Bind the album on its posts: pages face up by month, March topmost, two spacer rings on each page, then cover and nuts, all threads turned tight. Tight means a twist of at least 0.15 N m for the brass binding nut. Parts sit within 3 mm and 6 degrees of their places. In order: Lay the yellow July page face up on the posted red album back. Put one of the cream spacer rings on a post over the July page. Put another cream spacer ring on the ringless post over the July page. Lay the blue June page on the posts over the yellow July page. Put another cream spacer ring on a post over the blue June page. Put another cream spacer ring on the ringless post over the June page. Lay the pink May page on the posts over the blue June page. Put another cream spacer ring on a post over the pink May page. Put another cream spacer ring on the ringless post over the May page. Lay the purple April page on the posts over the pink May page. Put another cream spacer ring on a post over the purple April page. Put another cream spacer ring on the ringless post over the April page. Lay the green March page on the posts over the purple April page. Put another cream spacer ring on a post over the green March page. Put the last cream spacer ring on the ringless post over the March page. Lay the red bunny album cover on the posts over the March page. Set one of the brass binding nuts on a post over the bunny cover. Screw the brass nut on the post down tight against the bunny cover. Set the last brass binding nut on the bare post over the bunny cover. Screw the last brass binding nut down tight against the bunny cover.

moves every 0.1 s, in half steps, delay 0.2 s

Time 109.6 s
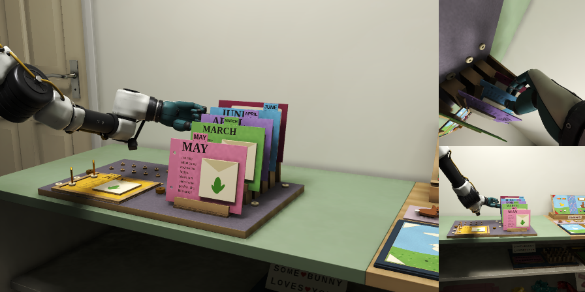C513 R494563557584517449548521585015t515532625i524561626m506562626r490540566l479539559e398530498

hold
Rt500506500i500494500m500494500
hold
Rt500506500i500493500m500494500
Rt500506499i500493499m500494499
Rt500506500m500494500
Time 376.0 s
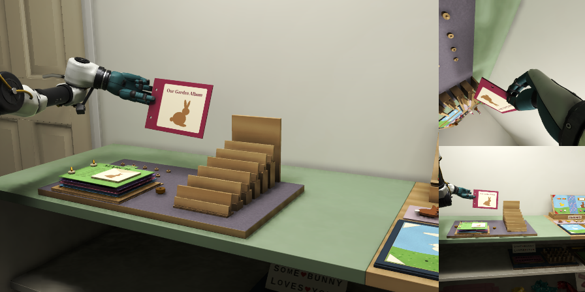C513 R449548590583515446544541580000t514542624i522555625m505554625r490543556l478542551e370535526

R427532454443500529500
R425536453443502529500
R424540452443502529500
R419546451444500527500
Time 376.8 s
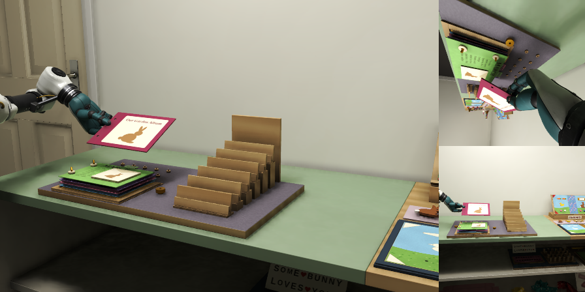C513 R420565573580503440517595527000t514542624i522555625m505554625r490543556l478542551e354538525

R425560453459500521500
R449550468472500514500
R475536486488502506500
R492518497
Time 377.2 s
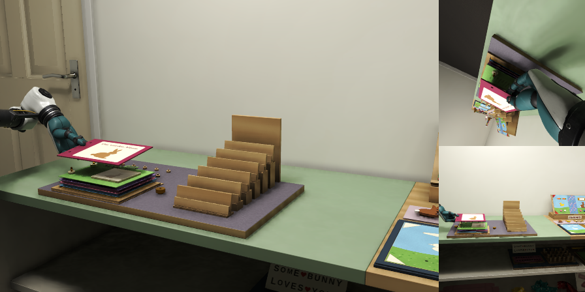C513 R406577564580497440503600500000t514542624i522554625m505554625r490543556l478542551e346539524

R498506499t502526488i499487495
R500498500500500500500
R498496499
hold
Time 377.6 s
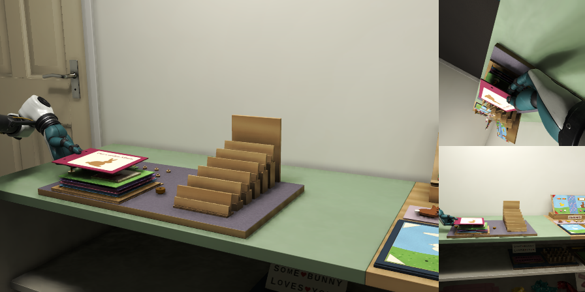C513 R405579564579497439503600498000t514542624i524554625m505554625r490543556l478542551e346539525

Ri497489495m500486492l501498502
hold
hold
Ri498491496m496489494l501498502
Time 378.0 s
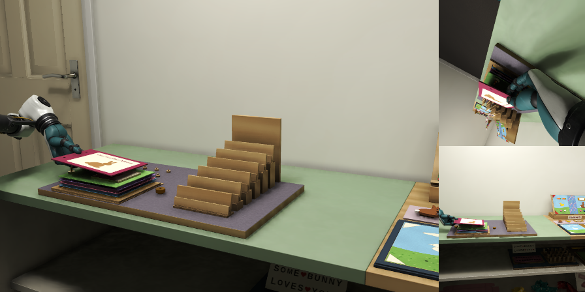C513 R405579564579497439502600498000t514541624i524553625m509554625r490543556l479540552e346539525

hold
Rt503527487
hold
hold
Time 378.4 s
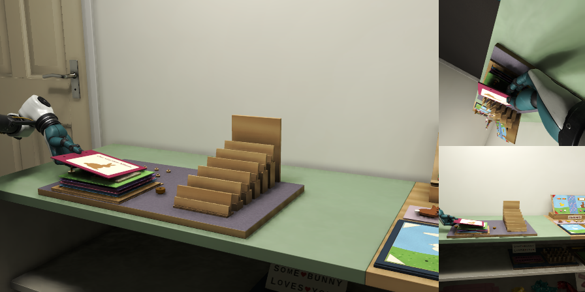C513 R405579564579497439502600498000t513541624i524553625m506555625r490543556l479538554e346539525

hold
hold
hold
hold
R498498499
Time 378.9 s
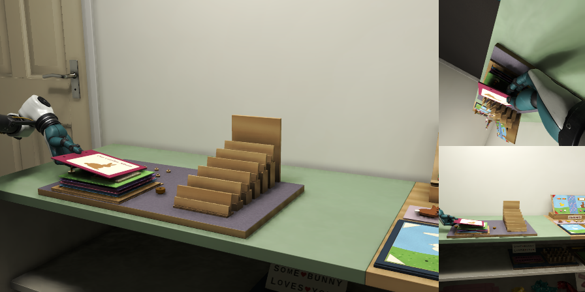C513 R405579564579497439502600498000t513541624i524553625m506555625r490543556l479538554e346539525

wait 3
R499500502500500497500
R499502502502500494500
R499508502503502487500
R497512500502502484500
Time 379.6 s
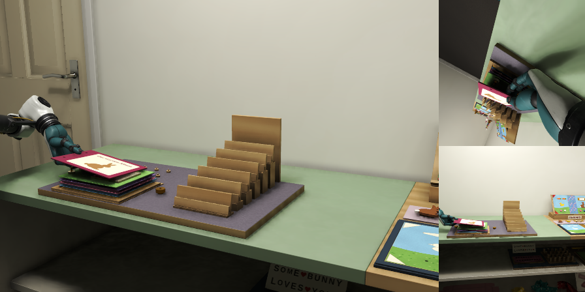C513 R405580564579496439503600498000t513541624i524553625m506555625r490543556l479538554e347539525

R497514500502502484500
R499510502501500488500
R499506502502500494500
hold
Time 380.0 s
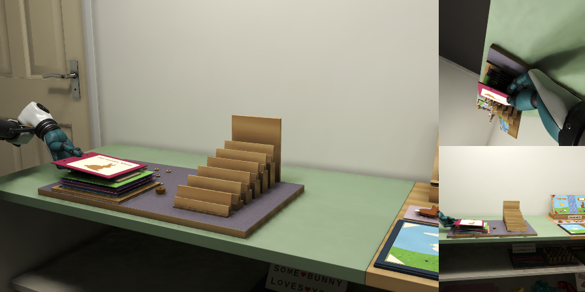C513 R405582564578490438513599500000t513541624i524553625m506555625r490543556l479538554e347538527

hold
hold
hold
hold
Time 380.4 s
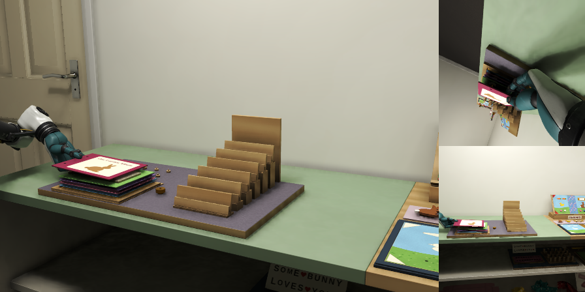C513 R405583565578489438514599501000t513541624i524553625m506555625r490543556l479538554e347538527

R498496499
hold
hold
hold
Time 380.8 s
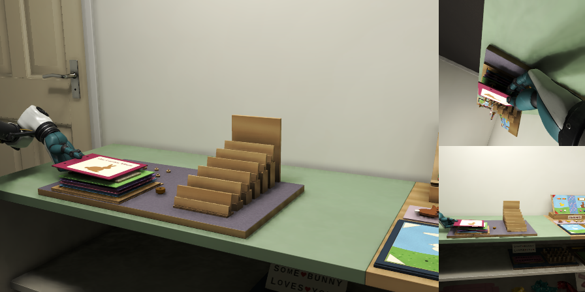C513 R405583564578489438514599501000t513541624i524553625m506555625r490543556l479538554e347538527

R498496499503500502500
R498494499505500506500
R498494499508500509500
R497494498507500510500
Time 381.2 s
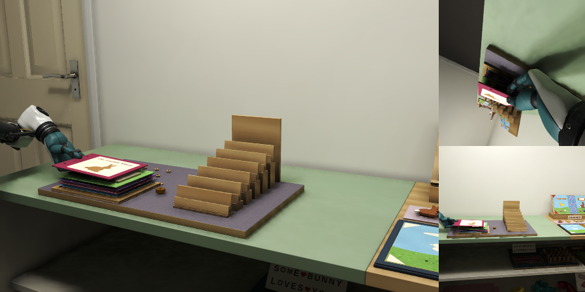C513 R405583564578491438513599502000t513541624i524553625m506555625r490543556l479538554e347538526

R497494498509500512500
R498494499511500516500
R498494499512500517500
R498496499512500517500
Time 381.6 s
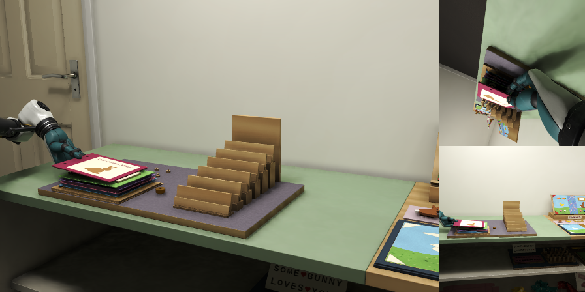C513 R405583564578502438504600508000t513542624i525553625m506555625r490543556l479538554e346539523

R498496499512500514500
R497496500509500512500
R498496499507500508500
hold
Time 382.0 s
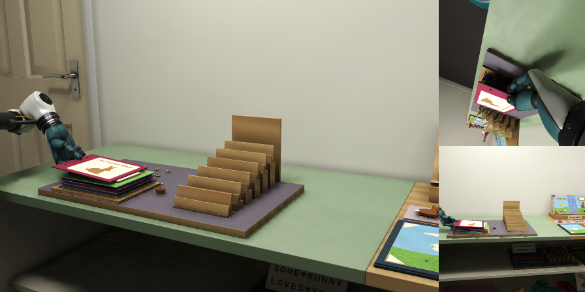C513 R405583564578514439495599515000t514542624i525553625m506555625r490543556l479538554e347541521

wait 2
Rt501514495i499495498m499494497
R497500500t501500500i500500501m500499500
R493500502t500498500i500502500m500502500
R488498506t500496500i500504500m500504500
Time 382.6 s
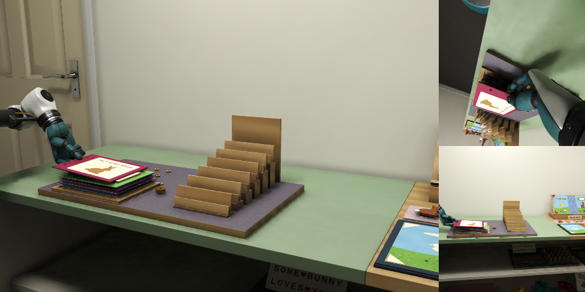C513 R405583564577517439492598517000t513541624i525554625m506556625r490543556l479538554e347541520

R480494510502502501500t500490499i501511499m500511499r500499502l500500501
R472488514508504503500t501474499i500517500m500520500r500497503l500500502
R473478515521512509500t501467499i501528500m500525500r500498506l500501504
R480470513533522513500t501463500i500536501m500529501r500499504
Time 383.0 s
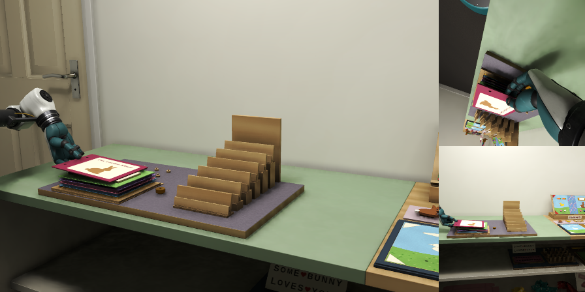C513 R403583566577518438492598518013t513534624i525561625m506563625r490542557l479538554e345540521

R490464507545532517500t501471499i498531500m500531500l500501503
R496464502553536520500t501482499r500500502
R504466495557538521500i498509498r500500502
R510472490559538522500t500497499r500500502
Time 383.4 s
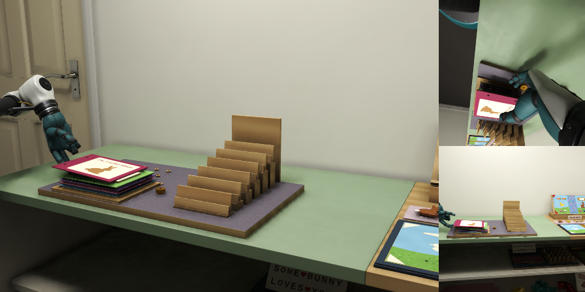C513 R399579568564539434488590542092t515492624i525601626m506599626r490540562l478539558e347541518

R518480483557538521500t500499500r500500502
R524486478557538521500r500500502
R528490476557538521500r500500502
R529492475559538522500
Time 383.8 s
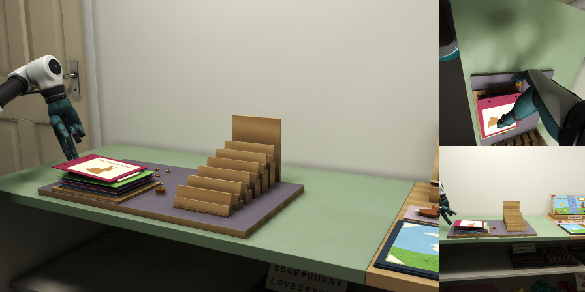C513 R401576566541571442492566575096t515488623i523605625m506606625r490540564l478539559e358544505

R528492473557536524500l500500501
R523494473556536523500
R521494476550534520500
R519496479544530518500
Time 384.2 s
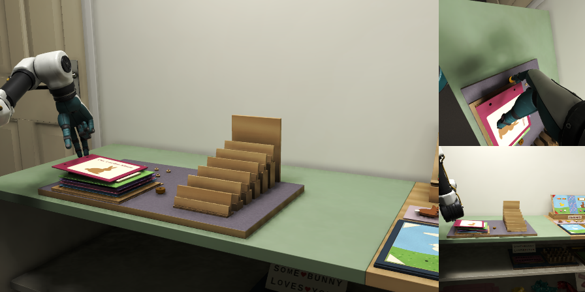C513 R406576562518593467506533594096t515488623i523605625m506606625r490540566l478539559e381538477

R515498484536524515500
R511498489529518512500
R506498492521512509500
R505498496514508505500
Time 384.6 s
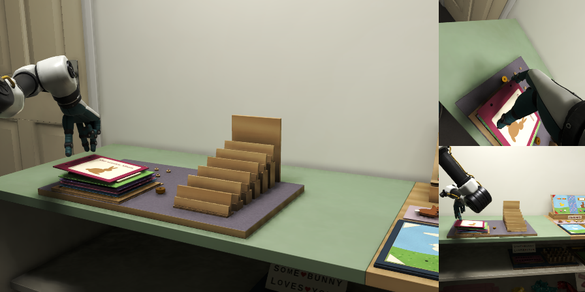C513 R409575559503600492521507597096t515488623i523605625m506606625r490540566l478539560e397522458

R501500498
hold
hold
hold
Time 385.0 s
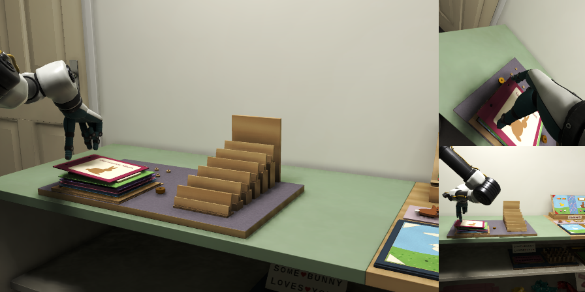C513 R409575558499600500526500597096t515488623i523605625m506606625r490540566l478539560e400518455

hold
R499500504
hold
hold
hold
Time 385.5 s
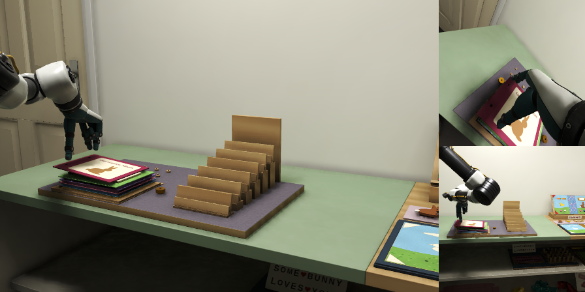C513 R410576558500600500526500597096t515488623i523605625m506606625r490540566l478539560e400518455

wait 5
R492500507501504498500
R484502511501508498500
R470504520501514498500
R459508524501518498500
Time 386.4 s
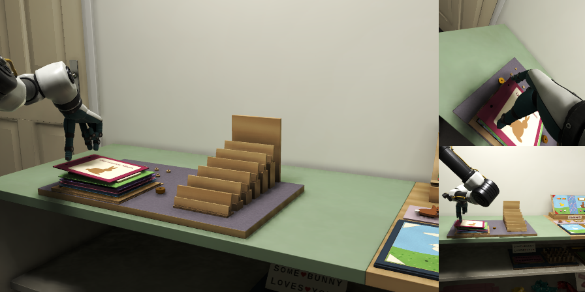C513 R409576559500600501528499596096t515488623i523605625m506606625r490540566l478539560e396522456

R454510528501520498500
R456514524501520498500
R471516518501514498500
R486518509500508500500
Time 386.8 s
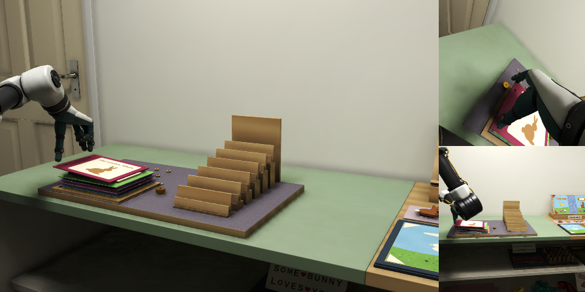C513 R401578564501600501540498592096t515488623i523605625m506606625r490540566l478539560e375537463

R499516502
R506512495
R510506493
R513500493
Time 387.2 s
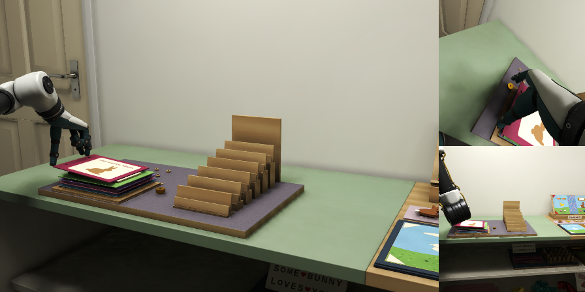C513 R400582564501600501543498590096t515488623i523605625m506606625r490540566l478539560e370540464

R514498491
R514498491
R512500491
R509500494
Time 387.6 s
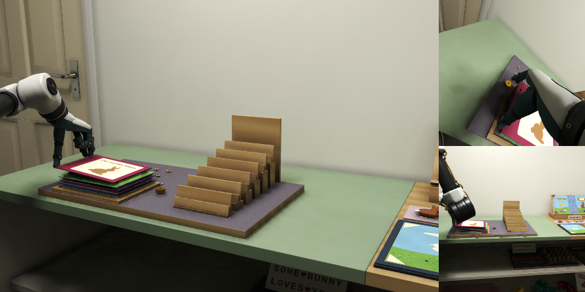C513 R403582562501600501543498590096t515488623i523605625m506606625r490540566l478539560e375537461

hold
R503502500
R500506500
R499506502
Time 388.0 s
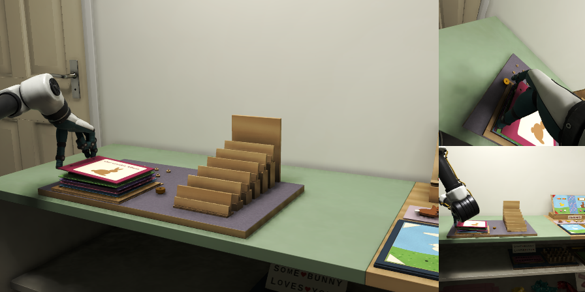C513 R404583561501600502543498590096t515488623i523605625m506606625r490540566l478539560e377536460

R495500504
R494490505
R496476502500498500500
R504466498500494500500
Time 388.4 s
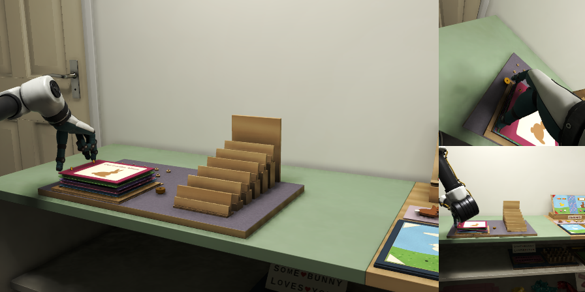C513 R404583562501600502543498590096t515488623i523605625m506606625r490540566l478539560e376536461

R524466488498484499500
R540472480497474500500
R540480480497474500500
R528486486498482503500
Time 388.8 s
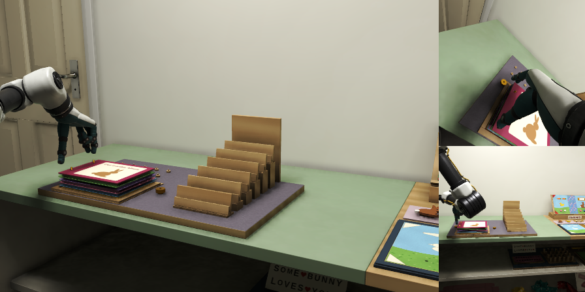C513 R408578559501600501534499594096t515488623i523605625m506606625r490540566l478539560e391526456

R510490493499492502500
R501494498
hold
hold
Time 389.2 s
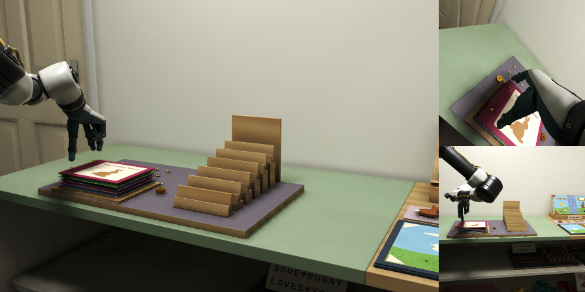C513 R412576557500600500527500596096t515488623i523605625m506606625r490540566l478539560e403515454

hold
hold
hold
hold
hold
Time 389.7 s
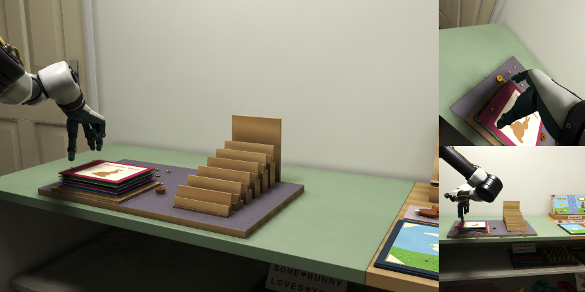C513 R412576557500600500527500596096t515488623i523605625m506606625r490540566l478539560e403515454

hold
R498504503500506500500
R498512503500512500500
R496522502500522500500
R496528502500526500500
R496528502500520500500
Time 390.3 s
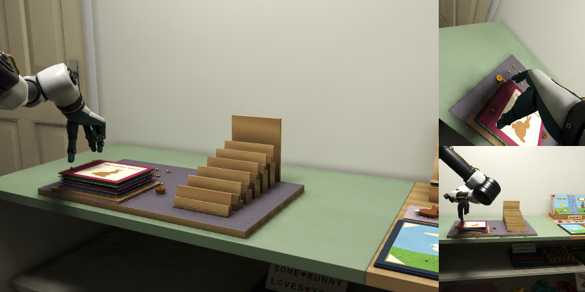C513 R412578557500600500534500594096t515488623i523605625m506606625r490540566l478539560e397520455

R498522503
R500510503
R503502502
R500498503
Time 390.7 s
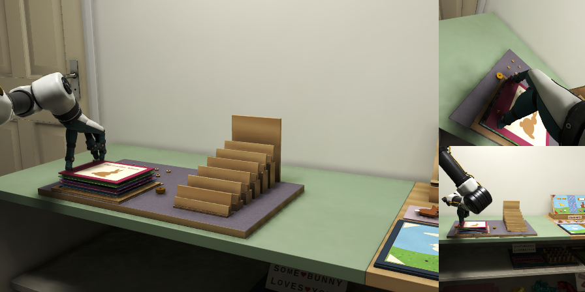C513 R411583558500600500542500591096t515488623i523605625m506606625r490540566l478539560e389527456

R496498502500502500500
R490498500
R490498497
R493498500
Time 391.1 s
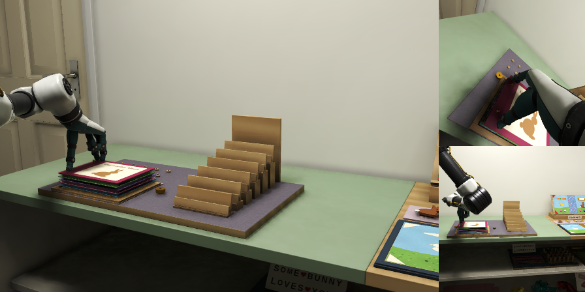C513 R411583558500600500542500591096t515488623i523605625m506606625r490540566l478539560e389528456

R499498504
R504498505
R504498501
hold
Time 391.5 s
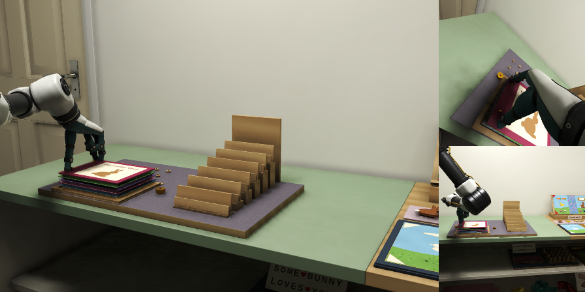C513 R411583557500600500542500591096t515488623i523605625m506606625r490540566l478539560e388528456

hold
hold
R498492503500496500500
R498484503500490500500
R499470502498482499500
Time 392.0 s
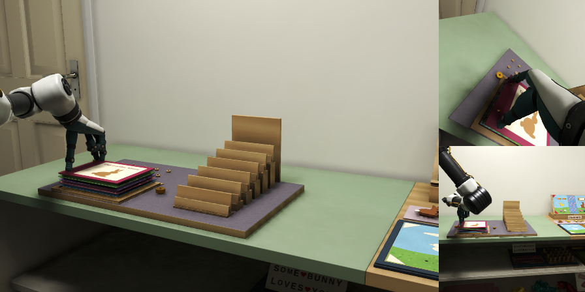C513 R411583557500600501542500591096t515488623i523605625m506606625r490540566l478539560e390527456

R499464502498476499500
R499466502500478500500
R499474502500484500500
hold
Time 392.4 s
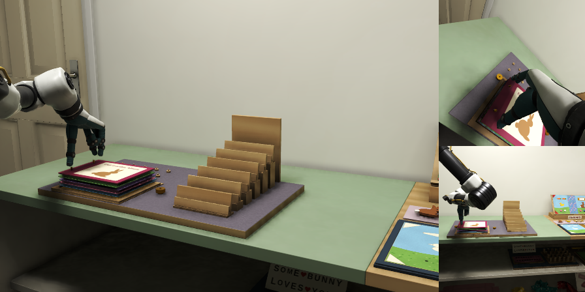C513 R411578557500600500531500595096t515488623i523605625m506606625r490540566l478539560e400518454

hold
hold
R496500515500504500500t500507502i500494501m500494500
R494502531500508500500t500514502i500487501m500488500
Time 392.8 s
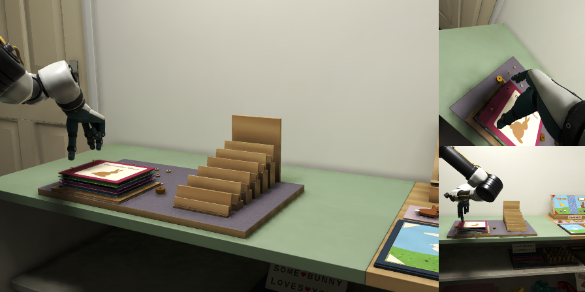C513 R412575557500600500526500597096t515488623i523605625m506606625r490540566l478539560e403514454

R489506557500514500500t500514501m500488500
R485510579500518500500t500510500m500488500
R489524590500520500500i501493499m500488500
R500538586498516499500i500492500m500495500
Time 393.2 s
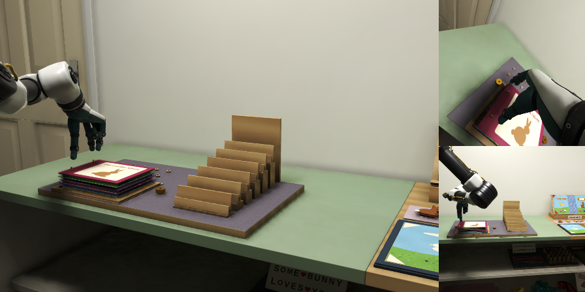C513 R411577564500600500532500595078t515500625i523592626m506594625r490540566l478539560e389531464

R510546563498510499500t500501498i500496500m500495500
R516540542500506500500t500506499i500497500m500497500
R511524519t500505500i500498499m500495499r500500499l501500499
R505508506i500498500m500498500r499500500l501500500
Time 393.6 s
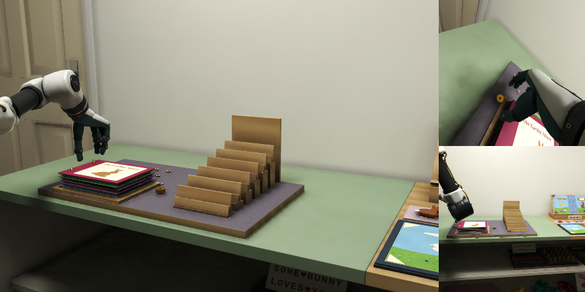C513 R411584579500600499541501591066t515505625i524585626m506586625r490540566l478539560e377541481

Rt500507500i500497500m500497500r500500499l500500499
Rt500501500i500500501m500501500r500500501l500500501
Ri500501500m500501500l500499500
Ri500501500l501500500
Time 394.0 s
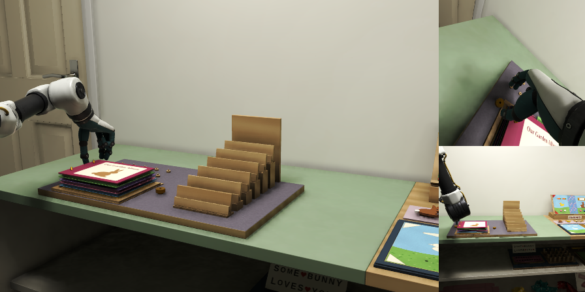C513 R412586580500600500542500591056t515511625i524582626m506582625r490540565l479539559e377541482

Rt500499500
R498496499
hold
hold
hold
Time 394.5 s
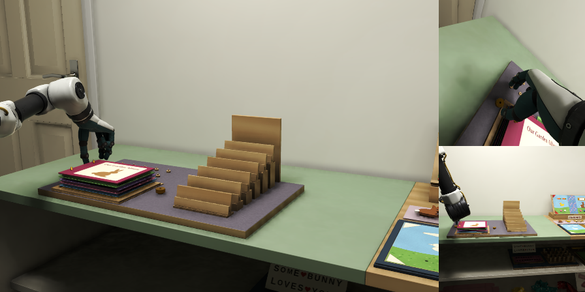C513 R412586580500600500542500591058t515510625i524583626m506583625r490540566l479539559e377541482

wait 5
R493510502
R489522504
R486534505
R490534503
R494528501
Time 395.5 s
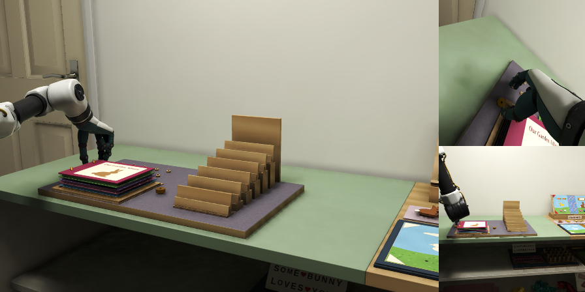C513 R411589580500600500542500591058t515510625i524583626m506583625r490540566l479539559e374542483

R497516500
hold
R497502500
hold
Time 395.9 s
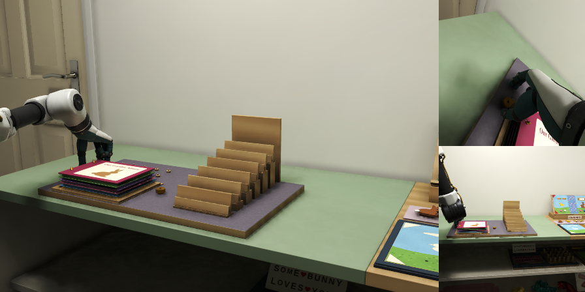C513 R411594581500600500542500591058t515510625i524583626m506583625r490540566l479539559e372543484

hold
Rt500505500i500495500m500495500
hold
hold
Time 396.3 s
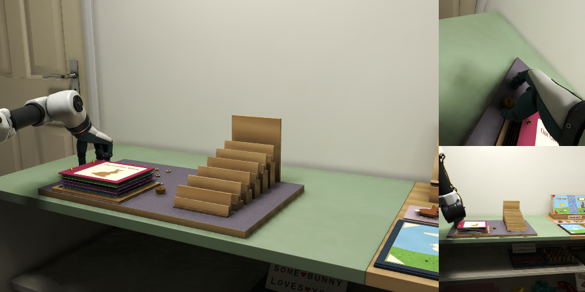C513 R410594581500600500542500591057t515511625i524583626m506583625r490540566l479539559e372543484

Rt500504500i500495500m500495500
Rt500504500i500495500m500495500
R500498500t500504500i500495500m500495500
Rt500504500i500494500m500495500
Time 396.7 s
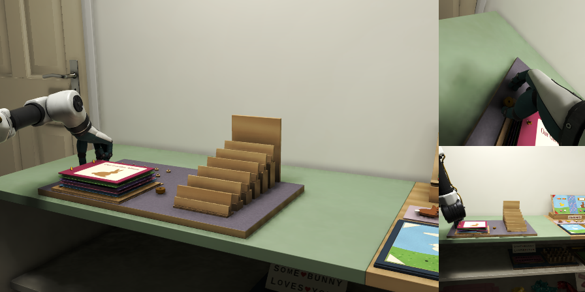C513 R410594581500600500542500591047t515515625i524578626m506576625r490540566l479539559e372543484

Rt500505500i500494500m500495500
Ri500493500m500495500
Rt500505499i500493499m500495500
Rt500505499i500493499m500495500
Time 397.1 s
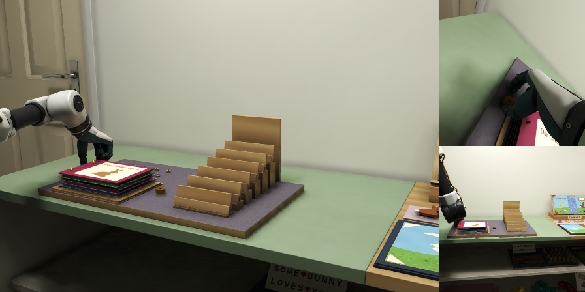C513 R411594581500600500542500591037t515520625i524573626m506570625r490540566l479539559e372543484

Rt500505500i500493500m500495500
Ri500495500m500495500
Rt499503500i500495500m500495500
Rt499505500i500493499m500495500
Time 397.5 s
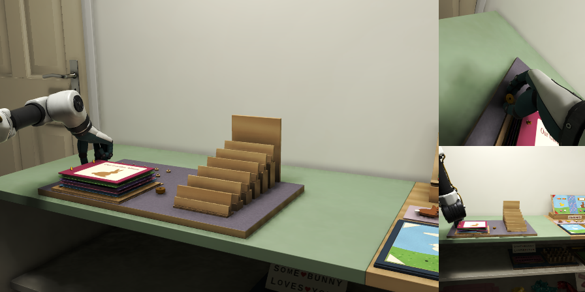C513 R411594581500600500542500591025t516525624i524566626m506564625r490540566l479539559e372543484

R497498500i500494500m500495500
Rt500505500i500494500m500495500
Rt500500499i500495500m500500499
Rt500503499i499499499m500498499
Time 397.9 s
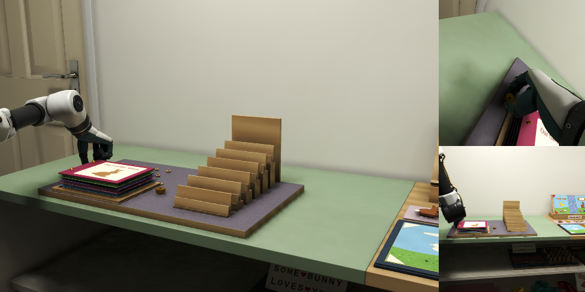C513 R410594580500600500542500591018t515526625i524559626m506559626r490540566l479539559e372543484

Rt500508498i499498499m500497498r500500499
Rt501513497i499496498m500495498r500500497l500500498
Rt501512498i499496499l500500497
Rr500500497
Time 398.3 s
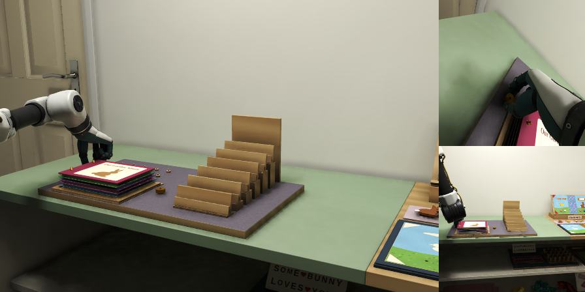C513 R410594581500600500542500591016t515528624i524558625m506559625r490540565l479539558e372543484

Rm500495498r500500497l501500497
Ri499495498r500500497
Rr500500497l501501498
Rt501511497m500494498r500500497l500500498
